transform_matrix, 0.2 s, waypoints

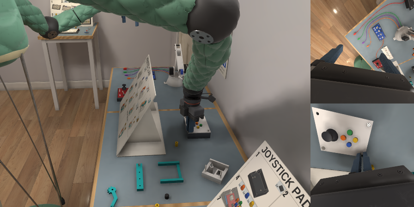R 609 -485 848, 0 0 -100, -31 -95 0, 7. L 906 236 1119, 2 1 -100, 0 -100 -1, 110. Base. Camera -167 -1056 1503, 62 62 -49, 71 -70 0
right matrix: 0.951 -0.309 0.000 0.609 -0.309 -0.951 -0.001 -0.485 0.001 0.001 -1.000 0.848; gripper: 0.007
left matrix: 1.000 -0.002 0.016 0.906 -0.002 -1.000 0.005 0.236 0.016 -0.005 -1.000 1.119; gripper: 0.110
base: 0.000 0.000 0.000

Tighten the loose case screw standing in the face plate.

right matrix: 0.707 -0.707 -0.001 0.608 -0.707 -0.707 0.000 -0.485 -0.001 0.001 -1.000 0.847; gripper: 0.000
left matrix: 1.000 -0.002 0.016 0.906 -0.002 -1.000 0.006 0.236 0.016 -0.006 -1.000 1.119
